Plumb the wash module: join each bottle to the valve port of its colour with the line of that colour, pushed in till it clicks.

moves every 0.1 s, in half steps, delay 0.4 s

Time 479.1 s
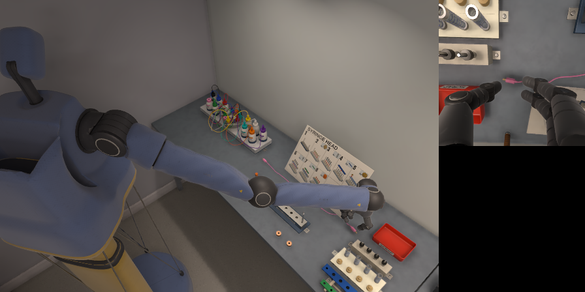C544 R624831444501600497443503582040t500468676i515530678m485530678e511734425

R492502510
R492502510500502498500
R491502508500502498500
R491502508
R493500506500502500500
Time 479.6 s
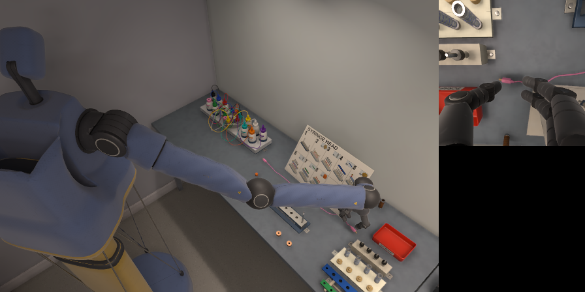C544 R623833447503600495446505584040t500468676i515530678m485530678e509738426

R493498504498504500500
R493498504
hold
hold
hold
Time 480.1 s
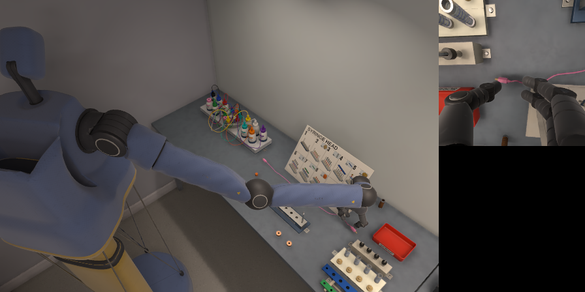C544 R623834448503600495447506585040t500468676i515530678m485530678e509739427

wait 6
Rt500505500i500496500m500496500
hold
Rt500505500i500496500m500496500
Rt500504500i500496500m500496500
Rt500504500i500496500m500496500
Rt500504500i500496500m500496500
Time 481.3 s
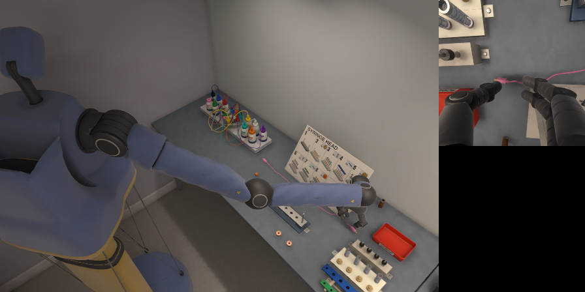C544 R622835449503600494448507585033t500472676i515527678m485528678e509739427

Rt500504500i500496500m500496500
Rt500504500i500496500m500496500
Rt500504500i500496500m500496500
Rt500504500i500496500m500496500
Rt500504500i500496500m500496500
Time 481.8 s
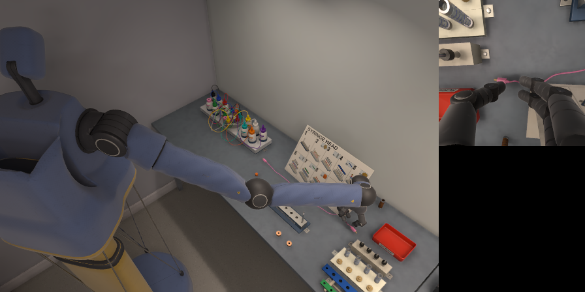C544 R622835449503600494448507585023t500477676i515522678m485523678e509739427

Rt500504500i500496500m500496500
Rt500504500i500496500m500496500
Rt500504500i500496500m500496500
Rt500504500i500496500m500496500
Rt500504500i500496500m500496500
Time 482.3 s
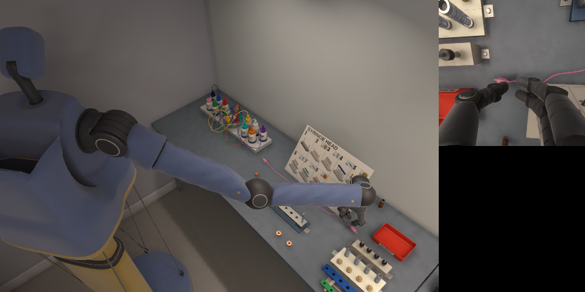C544 R622835449503600494448507585009t500484676i515516678m485516678e509739427

Rt500504500i500496500m500496500
Ri500496500m500496500
Rt500501500i500500501m500501500
Rt500508496i500494497m500494497
Rt500520490i500485493m500485493
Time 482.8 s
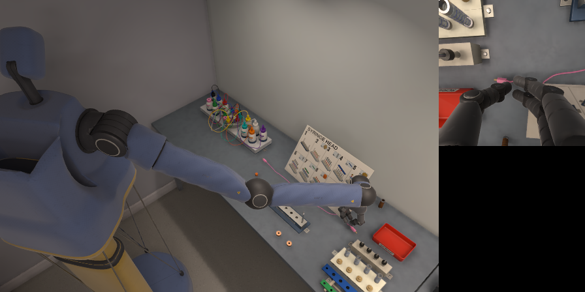C544 R622835449503600494448507585000t500490676i515511678m485511678e509739427

R494496501502502500500t500529482i500477487m500477488
R494498501504504499500t500523486i500481490m500482491
R494500501506504501500t500516491i500486494m500487494
R496500501507506503500t500510494i500491496m500492496
R496500501507508505500t500504497i500496498m500496498
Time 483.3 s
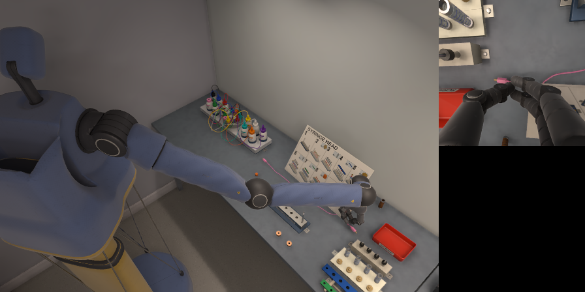C544 R622835449503600494448507585000t500497674i515506676m485506676e508739427

R494502501509510504500t500499500i500501500m500501501
R494500501509510504500t500496501i500503501m500503501
R494498501507508505500m500503501
R494498501507506503500
R492500502504506501500
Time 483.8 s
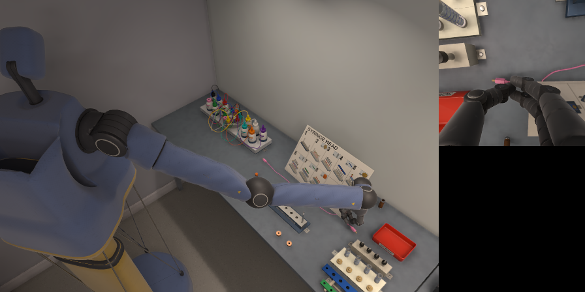C544 R623836449500600500453501588000t500496674i515506676m485506676e510737428

R492498500504504501500t500512494i500491496m500491496
R494496499502502502500t500524487i500481491m500481491
Rt500529481i500476487m500476487
Rt500522486i500481490m500482491
Rt500516490i500486493m500487493
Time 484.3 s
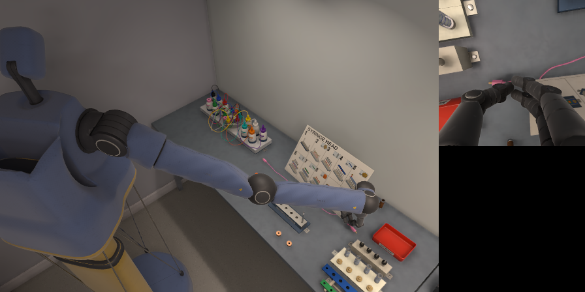C544 R622838450498600505460494591000t500493675i515508677m485509677e512734429

Rt500510494i500491496m500491496
Rt500505497i500496498m500496498
Rt500500499i500501500m500501500
Rt500495502i500504502m500505502
hold
Rt500495501i500503501
Rt500495501i500504500m500503501
Rt500493501i500505500m500504500
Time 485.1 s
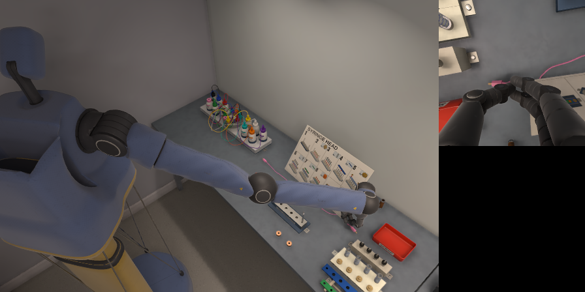C544 R623838450497600506460493591000t500496673i515507677m485507676e512733429

Rt500494502m500504501
Rt500496501
Rm500501500
hold
hold
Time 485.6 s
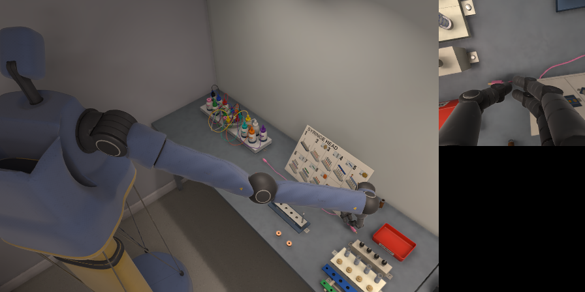C544 R623838450497600506460493591003t500487676i515513678m485513678e512733429

Rt500501500
Ri500499500m500499500
hold
R492496502
R492500502
R492504502
R492504502
R492504502
R492504502
R492504502
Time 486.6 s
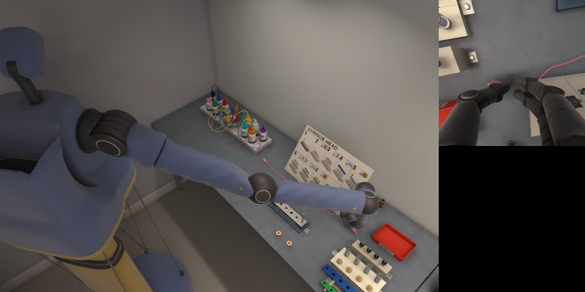C544 R622839450497600506460493591005t500485676i515513678m485513678e512734430

R492504502
R492502500
R494498499
hold
hold
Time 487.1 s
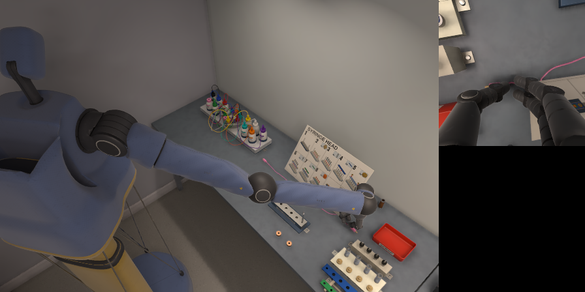C544 R622842451497600506460493591005t500485676i515513678m485513678e512734430

Rt500500501
hold
R492496500
R494498499t500497500i500502500m500503500
R495498497t500496500
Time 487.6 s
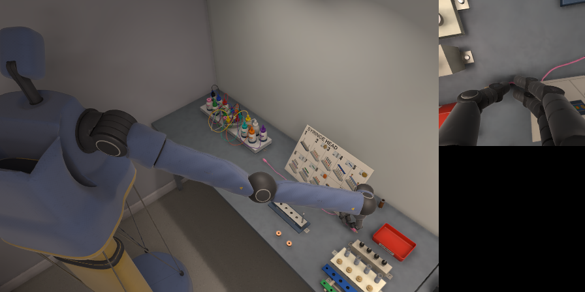C544 R622842451497600506460493591005t500486676i515513678m485513678e512734431

R495496495t500493500i500505500m500505500
R494496493t500492501m500505500
R494496493t500490501i500505500m500507500
R494496493t500489502m500508501
R495496495t500488502m500508501
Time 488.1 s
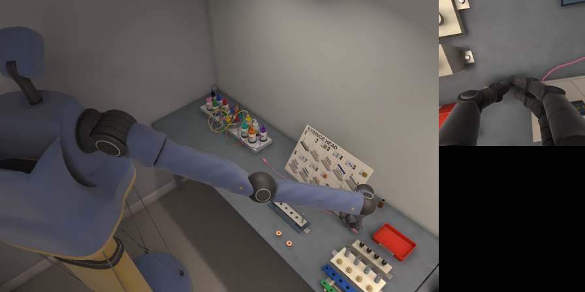C544 R622842450497600506460493591009t500484675i515516678m485516678e512733431

Rt500488503m500508501
Rt500488504
Rt500488504m500508502
Rt500487504
Rt500487505m500509503
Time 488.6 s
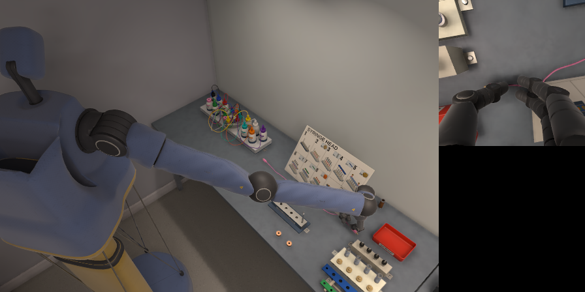C544 R623842449497600506460493592016t500481674i515520678m485518677e513733430

Rt500486505
hold
Rt500485505m500508502
Rt500485505m500508502
Rt500485505
Rm500502500
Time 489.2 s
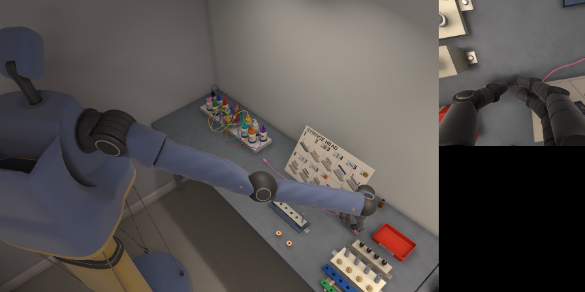C544 R623842449497600506460493592017t500480675i515520678m485520678e513732430

Rt500486504
Rm500501500
Rm500501500
Rm500501501
Rt500494500m500502501
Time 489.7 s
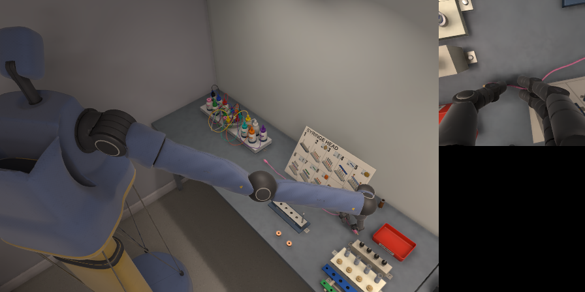C544 R623841450497600506460494591023t500477677i515520678m485525679e513733430

Rt500502499
Rt500505498m500499500
R494492499t500508498m500498499
Rt500508498m500497499
hold
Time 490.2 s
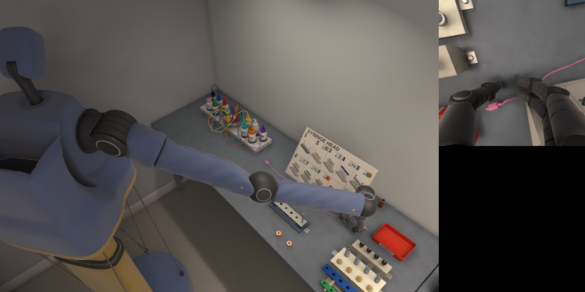C544 R623843449497600506460493591033t500467680i515520678m485523679e513733430

hold
hold
Rt500501500
hold
hold
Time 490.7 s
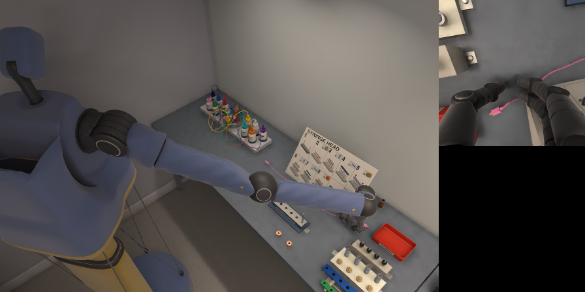C544 R623842449497600506460493591021t500477677i515520678m485521678e513733430

R495490497t500501500i500499500
R499486494t500509497i500494498m500494498
R500482492t500504500i500497500m500497500
R502482489500498500500t500504501i500496501m500496501
R506480490500496498500t500502501i500497501e513476512
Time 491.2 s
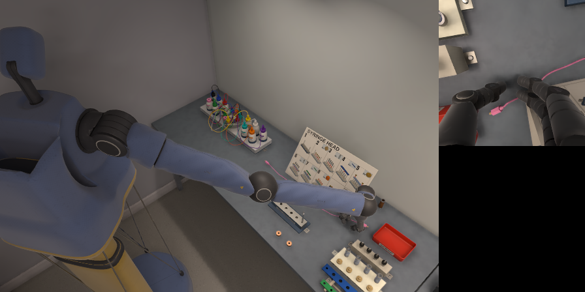C544 R623842449497600506460493591020t500478677i515520678m485521678e513732430

R512478491500496498500i500496500m500496500e513478514
R517482492500494498500t500508497i500494498m500494498e514474519
R522482495500494498500t500501500i500499500m500498500e515472523
R526482498498494498500e515474530
R525486503498492498500e513478534
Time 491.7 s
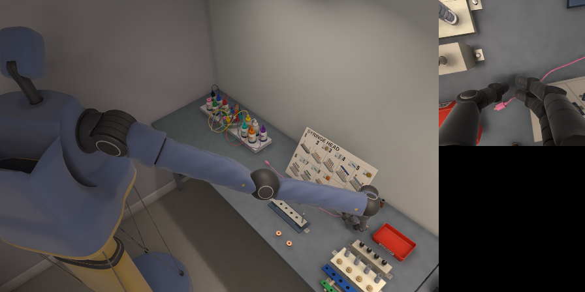C544 R626839447497600506458493591009t500484677i515515678m485516678e515728431

R523490509498492498500e510482539
R519492510497494497500
R510492510
R502490508497498497500e512478534
R493492504498498498500e504486530
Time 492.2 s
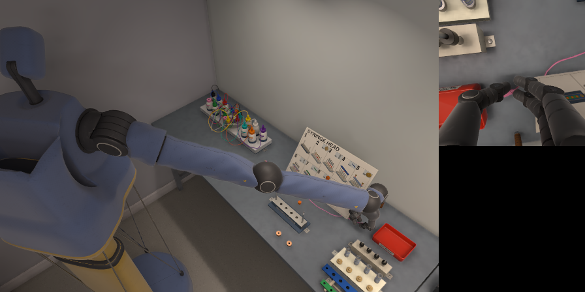C544 R635837447496600506453493588005t500486676i515513678m485513678e518722437

R488488501e499502516
Re493518506
hold
hold
R485492505503504493500e463586492
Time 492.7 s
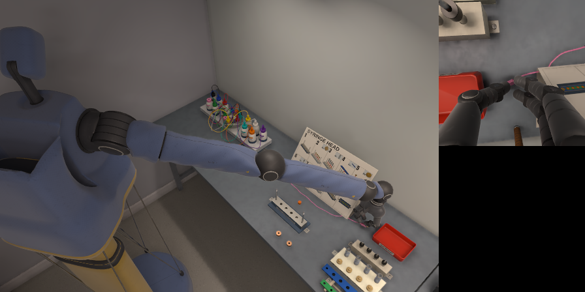C544 R639837449496600505450493586005t500486677i515513678m485513678e521716443

R482494504504506491500e445618481
R477502497504506489500e455588483
R486494501506508489500
R489496504506508490500
R493500506506506490500
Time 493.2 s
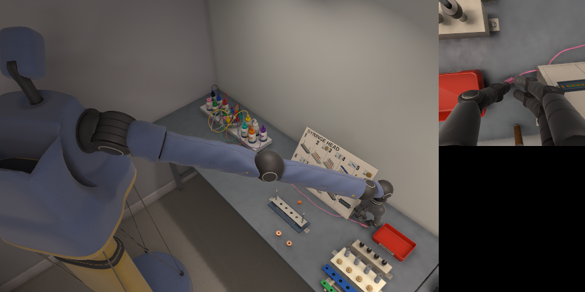C544 R639837450499600505452495587005t500486677i515513678m485513678e513733441

R495500505504506491500
R495500503504506491500
hold
R494496499502502498500
hold
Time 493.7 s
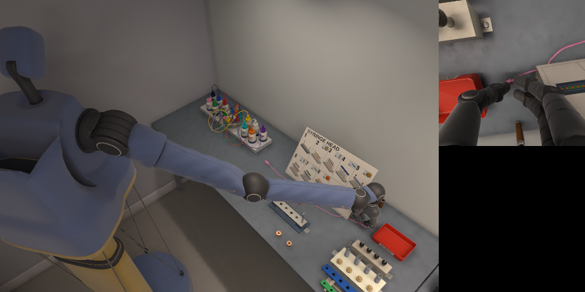C544 R638838450508599509457496590005t500486677i515513678m485513678e504749440

hold
hold
hold
hold
R498494500
